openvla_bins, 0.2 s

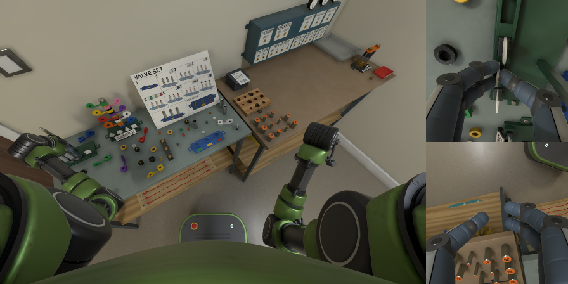R 391 70 693, 0 50 87, -93 33 -18, 20, tips 0 -19 145, 12 18 147, -12 18 147. L -677 71 793, 4 48 88, -50 -75 43, 0, tips 0 9 145, 12 -6 146, -12 -5 146. Base. Head 0 60. Camera 1551, 0 -50 -87

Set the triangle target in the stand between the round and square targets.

128 128 128 128 128 128 41 128 128 128 128 128 128 128 128 128 127 129 127 128 128 128 0 128 128 128 128 128 128 128 128 128 128 128 128 128 128
